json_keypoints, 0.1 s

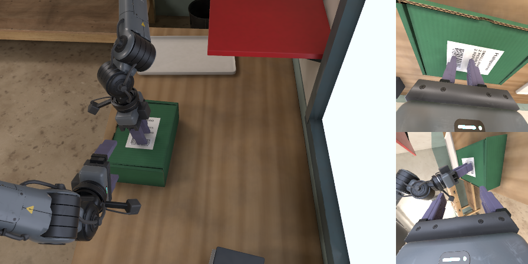R 285 -230 195, -5 91 -40, 2 -40 -91, 80. L 304 -61 88, 20 1 -98, -4 100 0, 28. Base. Camera 568 -713 937, -11 63 -77, 99 17 0
{"right": {"points": [290.5, -340.1, 243.2, 284.0, -210.3, 240.4, 286.0, -250.5, 149.2]}, "left": {"points": [279.7, -62.1, 205.9, 303.2, -36.7, 88.6, 305.1, -84.4, 88.3]}, "base": [0.0, 0.0, 0.000]}

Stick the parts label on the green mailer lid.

{"right": {"points": [290.2, -341.1, 243.6, 283.8, -211.4, 240.7, 285.8, -251.7, 149.4]}, "left": {"points": [278.7, -53.1, 226.9, 302.0, -24.3, 109.6, 304.2, -78.9, 109.3]}, "base": [0.0, 0.1, 0.000]}
